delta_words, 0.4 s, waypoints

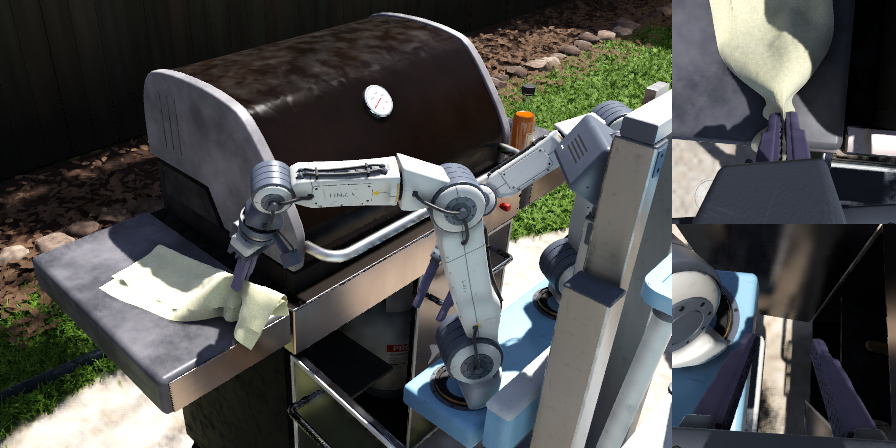R 189 865 1090, -40 83 -39, -69 0 73, 52. L -175 717 980, -31 92 23, 59 -1 81, 3. Camera 1673, 0 52 85, 100 0 0

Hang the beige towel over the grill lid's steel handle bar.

R up 107 L up 108 tipaway 0 close 3
